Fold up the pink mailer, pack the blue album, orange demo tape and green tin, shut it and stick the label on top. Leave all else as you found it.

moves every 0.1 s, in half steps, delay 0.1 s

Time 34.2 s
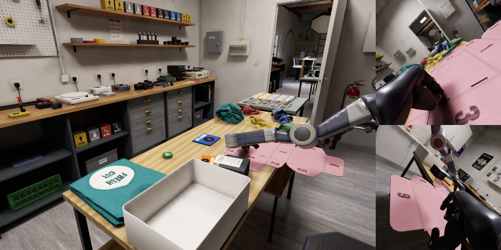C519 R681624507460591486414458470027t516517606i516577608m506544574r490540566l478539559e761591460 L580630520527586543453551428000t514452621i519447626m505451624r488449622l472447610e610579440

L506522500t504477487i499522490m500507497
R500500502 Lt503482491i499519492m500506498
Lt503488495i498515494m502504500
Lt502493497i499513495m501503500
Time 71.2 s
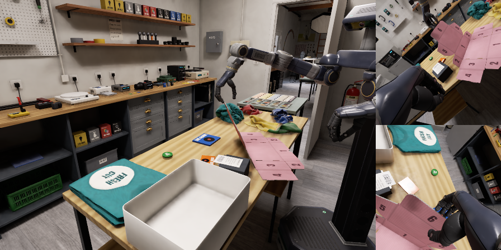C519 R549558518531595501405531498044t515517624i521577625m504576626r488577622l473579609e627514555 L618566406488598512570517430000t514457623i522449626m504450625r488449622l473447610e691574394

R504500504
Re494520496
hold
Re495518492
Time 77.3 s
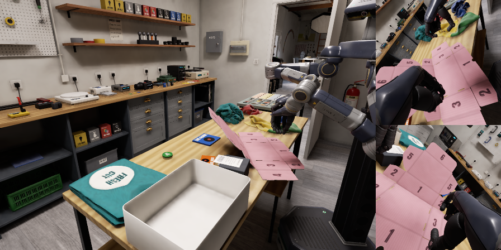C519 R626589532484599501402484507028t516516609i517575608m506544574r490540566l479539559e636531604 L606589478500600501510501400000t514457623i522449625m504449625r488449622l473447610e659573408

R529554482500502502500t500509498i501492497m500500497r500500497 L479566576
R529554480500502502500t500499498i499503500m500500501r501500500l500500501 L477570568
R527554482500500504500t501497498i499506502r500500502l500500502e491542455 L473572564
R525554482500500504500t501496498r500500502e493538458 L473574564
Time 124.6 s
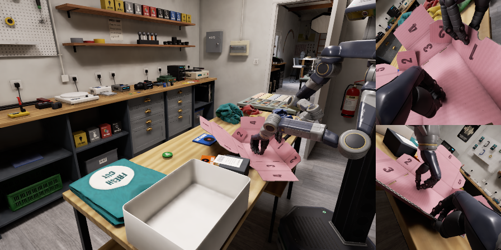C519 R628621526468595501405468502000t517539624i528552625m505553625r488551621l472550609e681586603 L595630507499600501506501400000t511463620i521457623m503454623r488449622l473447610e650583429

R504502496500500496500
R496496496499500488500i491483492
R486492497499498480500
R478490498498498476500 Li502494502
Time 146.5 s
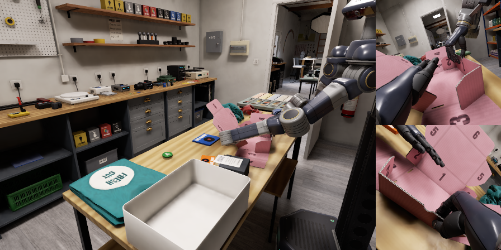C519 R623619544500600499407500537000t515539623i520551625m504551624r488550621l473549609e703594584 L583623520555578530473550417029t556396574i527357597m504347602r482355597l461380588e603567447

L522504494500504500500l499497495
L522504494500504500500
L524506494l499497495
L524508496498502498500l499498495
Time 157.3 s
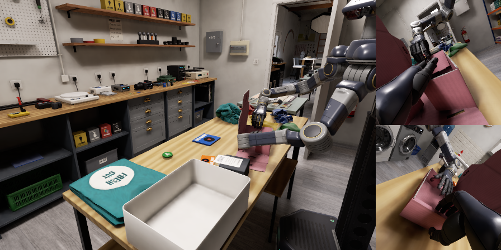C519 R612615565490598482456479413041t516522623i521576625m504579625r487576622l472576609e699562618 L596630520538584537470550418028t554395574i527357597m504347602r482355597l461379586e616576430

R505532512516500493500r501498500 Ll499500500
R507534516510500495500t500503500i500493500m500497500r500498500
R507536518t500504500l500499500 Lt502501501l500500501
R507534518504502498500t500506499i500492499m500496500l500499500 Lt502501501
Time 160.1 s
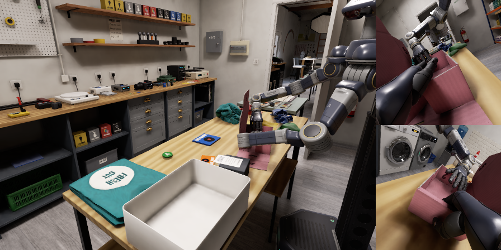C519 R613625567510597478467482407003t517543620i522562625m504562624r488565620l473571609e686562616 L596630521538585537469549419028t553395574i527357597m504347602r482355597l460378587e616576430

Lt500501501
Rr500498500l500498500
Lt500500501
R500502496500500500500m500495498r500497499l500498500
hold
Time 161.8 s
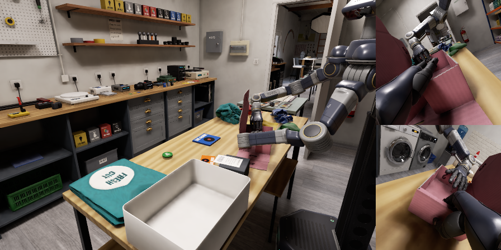C519 R613625567510597477467482407003t517544621i520562626m504562624r487561621l473563609e686562616 L596630520538585537469549419029t554396575i527357597m504347602r482355597l461379586e616576430

Rt500512495i500490497m500498499r500499500l500499500 Lt498500499
Rt500501500i500499500m500499500r500499500l500501500
Rt500499500i500501500m500501500r500502500l500503500 Lt501501499l499499499
Rt500498500i500503500m500503500r500503500l500504500 Lt501500500
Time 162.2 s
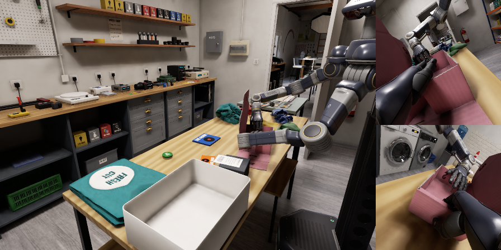C519 R613625567510597477467482407004t517543621i520562626m504562624r487561621l473562609e686562616 L596630521538585537469549419028t550395574i527357597m504347602r482355597l460378586e616576430

Rt500497500i500504500m500504500r500505500l500505500 Lt503500500
Rt500497500i500503500m500504500r500504500l500504500 Lt504501501l500499498
Rt499497500i500502500m500503500 Lt500500501l500499498
Ri500501499 Lt499500500l500500499
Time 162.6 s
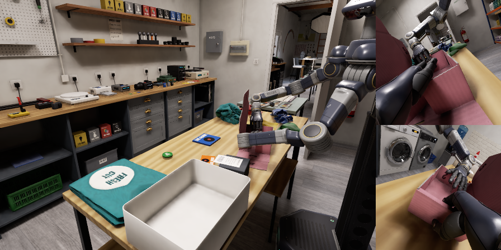C519 R613625566510597477468482407013t517539621i520567626m504566625r487566621l473568609e685562616 L596630520538585537469549419028t552395574i527357597m504347602r482355597l459376584e616576430

Rt500499500 Lt497499500l500501501
Ll500501501
Rt499495503i501500500m500497501r500501500l499495500 Lt498499500
Lt499500500l500501501
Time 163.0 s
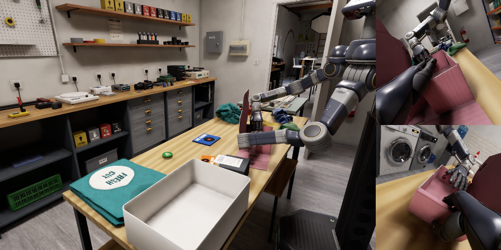C519 R613625566510597477468482407016t517537621i520569625m504568625r487567621l473569609e685562616 L596630520538585537469549419027t550394574i527357597m504347602r482355597l460377584e616576430

Rm500501500l500495500 Lt501500500
Rt499501501l500499500 Lt502501500l501501501
Rt499503501 Lt504502500l501501502
Rt500504500
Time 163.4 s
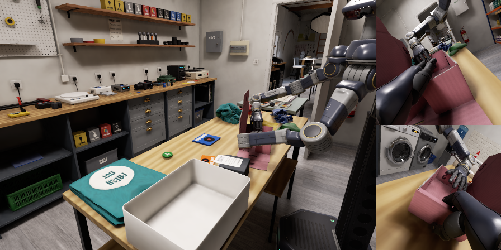C519 R613625566510597477468482407021t515533624i521569625m504568625r487568621l472565609e685562616 L596630520538585537469549419027t550394574i527357597m504347602r482355597l460377584e616577430

Rt500505500
Rt500505500 Lt501501501l499500500
Rt500504500 Lt501500501
Rt500505500
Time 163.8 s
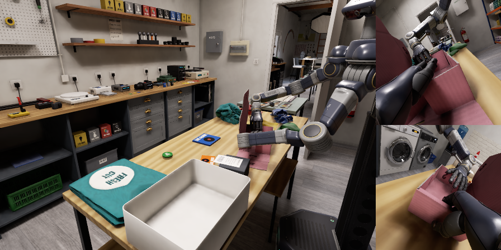C519 R613625566510597478468482407016t515538625i521569626m504569625r487568621l472565610e685562616 L596630520538585537469549419028t552395574i527357597m504347602r482355597l461378586e616576430

Rt500504498i500497499l500501500 Lt499500500
Rt502516493i499490498m500496499r500499500 Lt499500499
Rt503527486i499484495m500493498r500497499l500499500
Rt504530484i499483494m500492497
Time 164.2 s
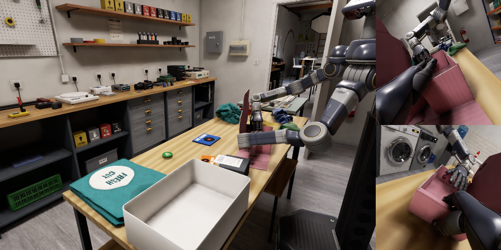C519 R613625567510597478468482407012t515541624i521568625m504568625r487568621l472566610e685562616 L596630520538585537469549419028t550395575i527357597m504347602r482355597l460377585e616576430

Rt503527486i500487496r501497499l500498499 Lt501500500
Rt503525487i500486496m500496499 Lt502501500
Lt501500500
Ri499486495r500499500
hold
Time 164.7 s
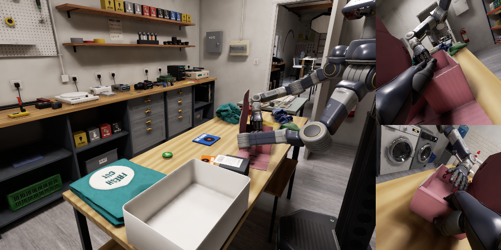C519 R613625567510597478468482407004t516545623i521564625m504564624r488564620l472564609e686562616 L596630521538585537469549419028t551395574i527357597m504347602r482355597l460377585e616576430

hold
hold
Rt503526486i500485495m500495498r500499500l500499500
Lt500500501
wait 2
R500508494496500500500
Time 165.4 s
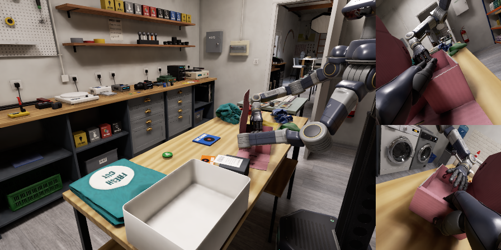C519 R613625567510597478468482407004t516545623i522564624m504564624r488564620l472564609e686562616 L596630520538585537469549419028t552395575i527357597m504347602r482355597l460377585e616576430

R499520492t502522489i499487496m500496499r500499500 Lt500501500
R502526494496500502500t501520491i499489497m500497499 Lt501501500
R502534494496502500500t502520491i499490497m500498500
R501542492496502498500t501518492i499491498m500499500
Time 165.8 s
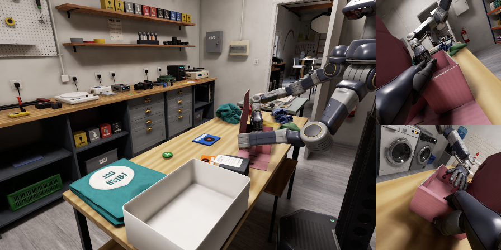C519 R613626567509597476468480407003t516545623i521564624m504563624r488563620l472564609e686563615 L596630520538585537470549418028t550395575i527357597m504347602r482355597l460377585e616576431

R501546492t501517493l501499500 Lt501500500
R502550494i499492498l501499500
R504554494t500516493 Lt500500499
Rl500500501 Lt501500499
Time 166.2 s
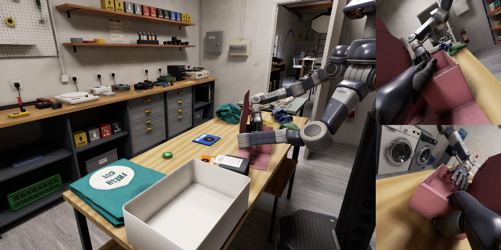C519 R612628567506597475470478407004t518543623i521563625m504563624r488563620l472566609e685565614 L596630520539585537470549418028t551395575i527357597m504347602r482355597l460377585e616576431

Ri500494498
R506542496l501499500 Lt502500500
hold
R506538496t498517493 L500508500
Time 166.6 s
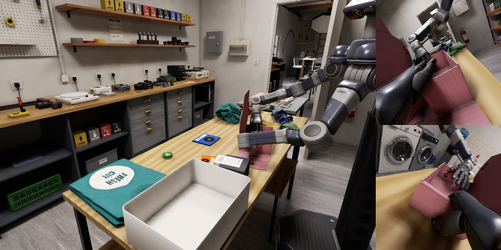C519 R612629567506597477470479407004t519543623i521562624m504563624r488563620l471568610e685565614 L596630520539585537470549418027t550394574i527357597m504347602r482355597l460377585e615576431

R506530496l501499500 L500484500t501501500
R504520498e498506496 L498454500t500501500
R504508496 L496434496t499500500
R506498500 L493428486500498500500t502500501e494472468
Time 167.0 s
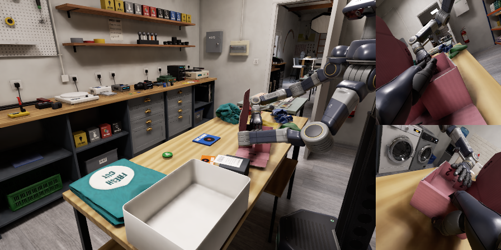C519 R612629567507597476470479407004t519545623i521564625m504564624r488563620l472566609e685565614 L596625520539584537470549418028t551395574i527357597m504347602r482355597l460377585e616576429

R513496509 L483422465496496504500
R519498519t499514494 L474418446493492509500t504501500
R524500522 L469418436493490511500e504456446
R524500522 L469424438493492511500e502454452
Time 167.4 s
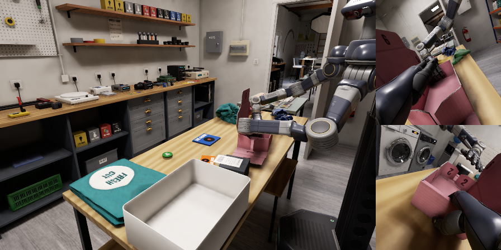C519 R614629569508596475468479408004t518546623i521565625m504564624r488563621l473566609e688565615 L592608513535587535471546416028t553395574i527357597m504347602r482355597l460377585e615569419

R522500524 L481454463e500470474
R518502525 L495486488500498500500
R511502515
hold
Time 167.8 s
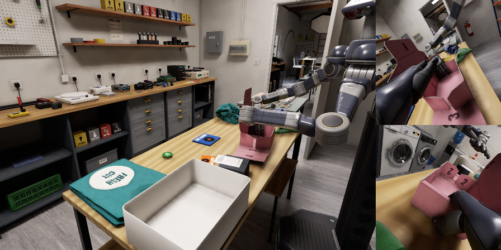C519 R618629574509596474467478408004t518546623i521565625m504564624r488563621l473566609e692564616 L587598505529589534473542413029t555396574i527357597m504347602r482355597l460377585e616562412

hold
L502500500
R502500500t500511495i500493498l499500500
R502496500t500504499i500498500m500499500l499500500
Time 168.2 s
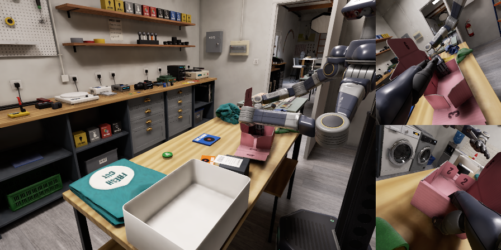C519 R619629575509596474467478408004t518546623i521565625m504564624r488563621l473566609e693564616 L587598505530589534473542413029t555396574i527357597m504347602r482355597l460377585e616562412

R502494500t500499500i500501500m500501500r500501500l500501500
R502492500t500498500i500502500m500502500r500503500l501502500
R500490498t499497500i500503500m500504500r500504500l501504500
R500492498t499497499i500504500m500505500r500505500l500505500
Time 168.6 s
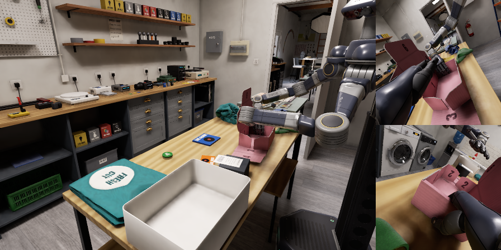C519 R619628575509596474467479408008t519543624i521567625m504565624r488564621l472567609e693564616 L587598505530589534473542413029t555396574i527357597m504347602r482355597l460377585e616562412

Rt498484500i500508500m500507500r500506501l500506500
Rt497484501i500505500m500503501r500503501l500502500
R502492500i500501500m500500501
R502456500t498494501i500496500m500497501e503478514
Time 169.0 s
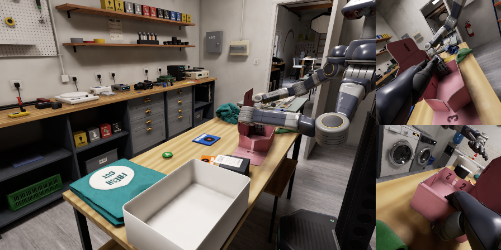C519 R619627574509596474467478408027t517530624i521574625m504572625r488570621l473573609e693564616 L587598505530589534473542413029t555396574i527357597m504347602r482355597l460377585e616562412

R502418500t499504500i500497500m500497500r500496500l500496500e506460524
R500404496i500496500m500495500r500495500l500495500e504458522
R497410490504502502500i500496500m500495500l500495500e501460518
R492442478512510503500t500504500i500496500m500495500r500495500l500495500e501464516
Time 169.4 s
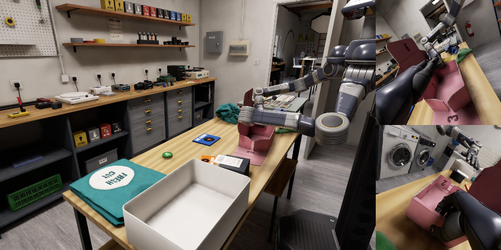C519 R618612574509596474467478408025t515529624i521571625m504568625r488567622l473569609e694557620 L587598505530589534473542413029t555396574i527357597m504347602r482355597l460377585e616562412

R488478469522516504500i500496500m500495500r500495500l500495500e499470512
R483496461527520506500t500503500i500496500m500495500r500495500l500495500e491474509
R481500457525520508500t500503500i500496500m500495500r500495500l500495500e480470507
R483516461521518507500t500504500i500496500m500495500r500495500l500495500
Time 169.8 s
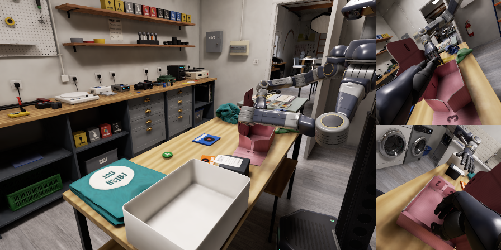C519 R615605569504599488458491410016t515533624i521565625m504562625r488561622l472563609e694550623 L587598505530589534473542413029t555396574i527357597m504347602r482355597l460377585e616562412

R486536467516514505500i500496500m500495500r500495500l500495500
R490564475510508503500t500504500i500496500m500495500r500495500l500495500
R495582482t500504500i500495500m500494500r500495500l500495500e485538483
R499574490500500502500t500504500i500495500m500495500r500496500e493536484
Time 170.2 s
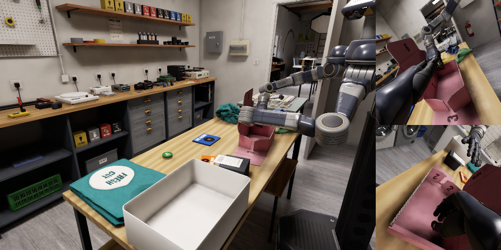C519 R611613562500600501449501414006t515537624i521560625m504555626r488555622l472557609e688549623 L587598505530589534473542413029t555396574i527357597m504347602r482355597l460377585e616562412

R502554496t499504500i500495500
R502542500t499504500i500495500
R502536500i500495500
R502522500t500503499i500499499m500499499
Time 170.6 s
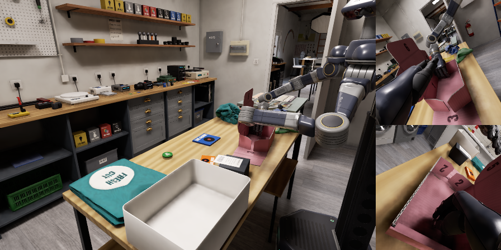C519 R611626561500600501449500414000t515541624i521555626m504551626r488551622l472553609e687556620 L587598505530589534473542413029t555396574i527357597m504347602r482355597l460377585e616562412

Rt501509497i500496498m500497499
Rt502517494i500492497m501496498
Rt502520491i499490496m501495497
R502500500t502518492i499490496
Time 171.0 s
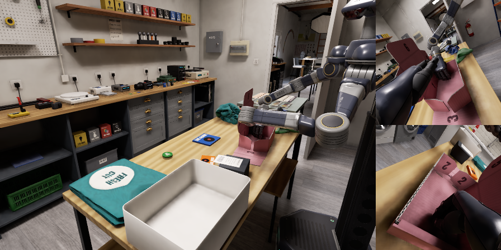C519 R611629561500600501449500414000t515544624i521553625m504550625r488551622l472553609e688557619 L587598505530589534473542413029t555396574i527357597m504347602r482355597l460377585e616562412

R502506500
R502512500
R502516502
R502518502
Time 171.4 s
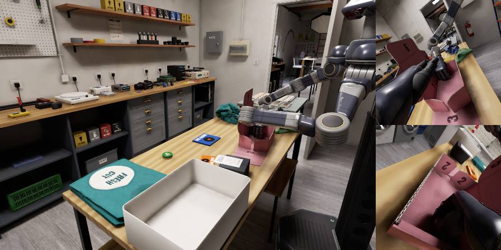C519 R610629561499600500449500414000t514545623i521552625m504550625r488551622l472553609e688558619 L587598505530589534473542413029t555396574i527357597m504347602r482355597l460377585e616562412

hold
R504520502
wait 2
Lt504502501i500502502m500501501
Lt519519512i496509510m499523517r501509509l500501502
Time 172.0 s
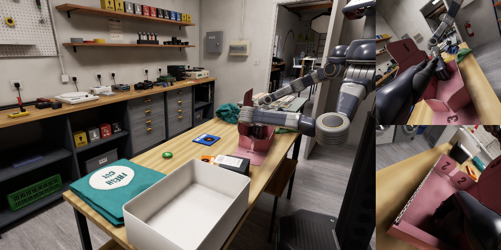C519 R610629560499600500449499414000t514545623i521552625m504550625r488551622l472553609e688558618 L587598505530589534473542413029t555396574i527357597m504347602r482355597l460377585e616562413

Lt521548530i492522519m499571521r502545523l502517513
Lt500576545i490530522m501601489r506589507l511560515
Lt457590540i493529517m502582459r507592462l517580486
Lt445572522m503539456r505558451l515561460
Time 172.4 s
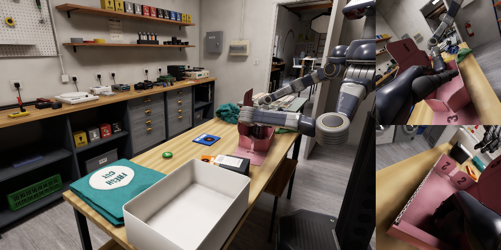C519 R610629560499600500449499414000t514545623i521552625m504550625r488551622l472553609e688558618 L587598505530589534473542413028t572453611i517381618m504437613r487425617l467418604e616562412

Lt458544504r502517465l511525463
Rt502516492i500492497 Lt481520497m500502493l505503484
Rm500496498 Lt489507498m500500495r500500494l502500494
L487512489494504504500t493490500i499508501r500499495l501499496
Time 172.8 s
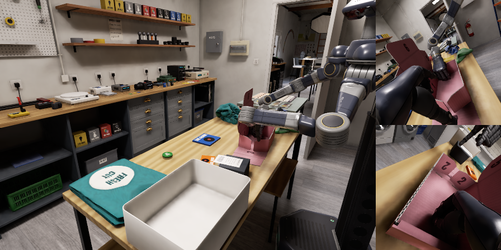C519 R610629561499600500449499414000t515545623i521552625m504550625r488551622l472553609e688558618 L587598505530589534473542413070t521511624i516395624m506457578r490461571l478462563e616562412

R506522502 L465536466487510509500i499512501m500500497
L450554451481516509500t499488500i500512500
Rm500496498 L446558448479518512500t500491497e460474529
Rt503517493i498492497 L450564453481516511500t500489491i500509489e464478531
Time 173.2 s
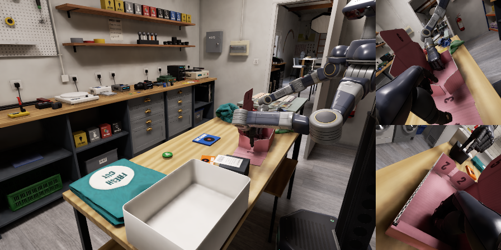C519 R610630560499600500448499414000t515545623i522551624m504549624r488551622l472553609e688558618 L579607496527594522463531412050t515499624i515409626m506457574r490460566l479461560e612560415

L461574461485512509500t500488483i500512482e474496534
R506522504 L474580476490508507500t500491485i501511484e485512535
L489580491t499497498i500501501e493522535
L498570498t500489497i501509499m500500498r500500498l500500498e498524530
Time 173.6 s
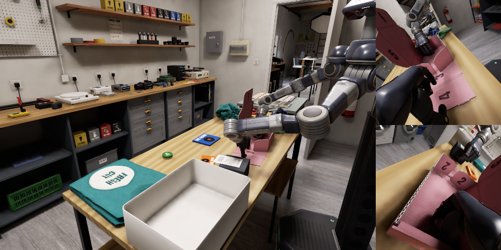C519 R610630560499600500449499414000t513545623i521551624m504549624r488551622l472553609e688558618 L571624489522597512455521413029t516485608i516423609m506457574r490460566l479461560e606559423

L502552502t500497499i500502498m500500499r500500499l500500499
L504532506t501489494i502512491m500500498r500500498l500500498
L505514512t502482492i503517490m500500497r500500497l501500497
L507504516t500505500i499496500m500500501r500500501l500500501
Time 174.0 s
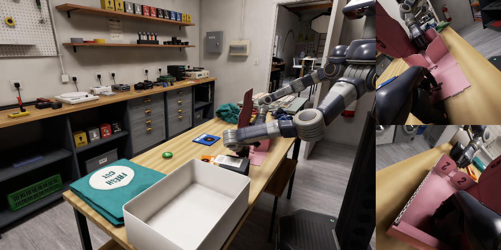C519 R610629560499600500449499414000t513545623i521551624m504549624r488551622l472553609e688558618 L571633489522597512455521413017t516476606i517431606m506457573r490460565l478461558e606563428

L512502521t499509501i498489503
L514496523t499510501r500500502l500500502
L509490513500500498500t499505500r500500501l501500501
L507484510
